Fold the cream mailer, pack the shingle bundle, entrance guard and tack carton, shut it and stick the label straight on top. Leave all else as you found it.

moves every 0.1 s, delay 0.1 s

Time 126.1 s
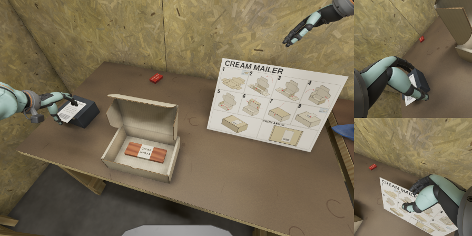C551 R586560374437575479525545586034t513516605i518563605m504562606e597551298 L404610349503599510472510404070t513502605i518420606m503420606e371579254 E500545

B508458520
B507467516
B505477511
B502486506
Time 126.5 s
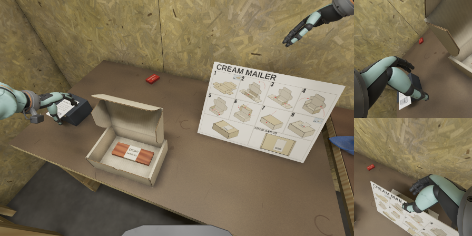C551 R586561374437575479525545586034t513516605i518563605m504562606e595551297 L403610349503599510472510404070t513502605i518420606m503420606e369579254 E500545

hold
hold
L498499498
hold
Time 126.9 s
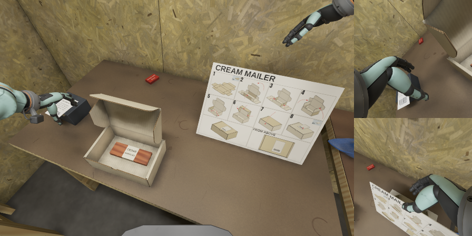C551 R586560374437575479525545586034t513516605i518563605m504562606e598551298 L404610349503599510472510404070t513502605i518420606m503420606e372579254 E500545

hold
hold
hold
hold
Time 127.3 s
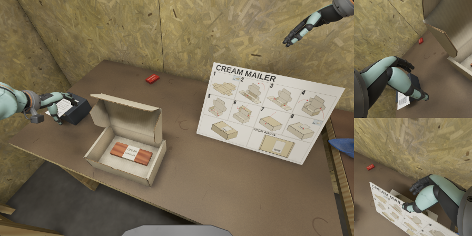C551 R586560374437575479525545586034t513516605i518563605m504562606e598551298 L404610349503599510472510404070t513502605i518420606m503420606e372579254 E500545

hold
R499500498 L500500499
R500508499e503506501 L500507499e496497503
R501517500e507515501 L501516499e492497503
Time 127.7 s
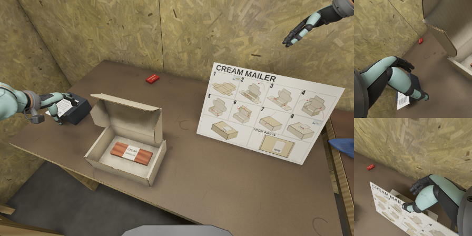C551 R586561374437575479525545586034t513516605i518563605m504562606e599552297 L404611349503599510472510404070t513502605i518420606m503420606e372578254 E500545

R501524500499500500500e509521501 L501523500499500500500e492502504
R501525500e511522499 L500525500e493504504
R501521499e511521499 L500521499e494506503
R500516498e511518500 L500516498e495506503
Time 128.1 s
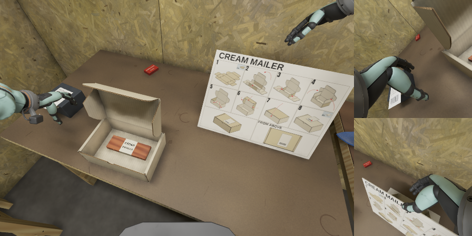C553 R586562369437575478525546585034t513516605i518563605m504562606e604551291 L404612344503600509472509404070t513502605i518420606m503420606e368569249 E500545

R500513497e511516499 L500514498e495503504
R501508496e511512499 L500509498501500500500e495499504
R501500497501500501500e508503498 Le497494503
Re502497499
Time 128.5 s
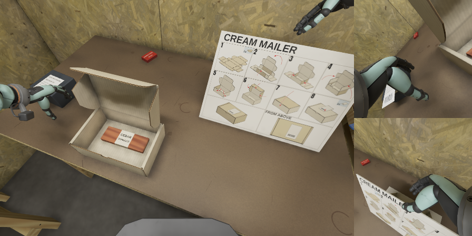C555 R586557363437575478525546585034t513516605i518563605m504562606e608546286 L404607339503600509472510404070t513502605i518420606m503420606e366559245 E500545

R500496497 L500496498
hold
hold
R501510498 L500500500
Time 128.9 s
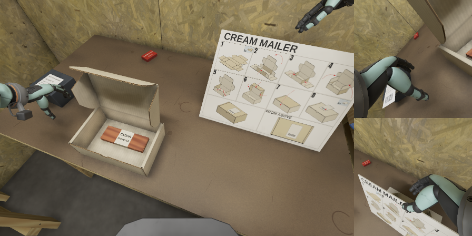C555 R586557363437575479525545586034t513516605i518563605m504562606e609546285 L404607339503599510472510404070t513502605i518420606m503420606e366558246 E500545

R501519495500500499500t500503500i500497500m500497500
R499521491t500504500i500498500m500498500
R497520488t501510498i500494499m500496499
R497519487t500504500i500496500m500495500
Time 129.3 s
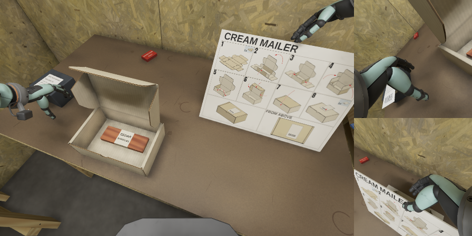C555 R585566360438575479525545586027t513520604i518560605m504560605e613552281 L404607339503600509472510404070t513502605i518420606m503420606e366558246 E500545

R497517489t500504500i500496500m500495500
R498510493i500497500m500495500
Rt500503500i500496500m500495500
Rt500504500i500496500m500495500
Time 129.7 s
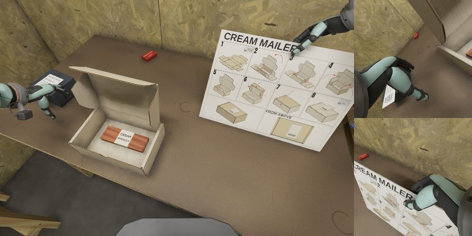C555 R584571357437575479525545586018t513524604i518555605m504554605e616555278 L404607339503600510472510404070t513502605i518420606m503420606e366558246 E500545

Rt500504500i500496500m500495500
Rt500504500i500496500m500495500
Rt499504500i500496500m500495500
Rt499504500i500496500m500495500
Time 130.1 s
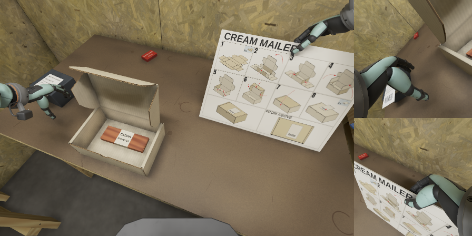C555 R584571357437575479525545586009t513528605i518551605m504548606e616555278 L404607339503600510472510404070t513502605i518420606m503420606e366558246 E500545

Rt499500500i500496500m500494500
Rt500499500i500495500
Ri500495500
Ri500495500
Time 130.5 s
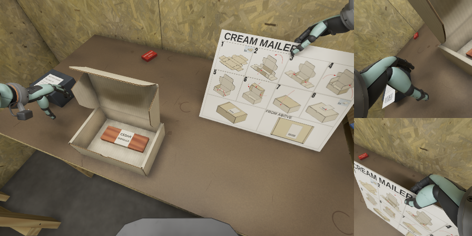C555 R584571358437575479525545586003t513528605i518546605m504542606e616555278 L404607339503600509472510404070t513502605i518420606m503420606e366558246 E500545

Rt501510497i499497498m500497498
Rt502518494i499493496m500495497
R501498499t502523491i499490494m500493496
hold
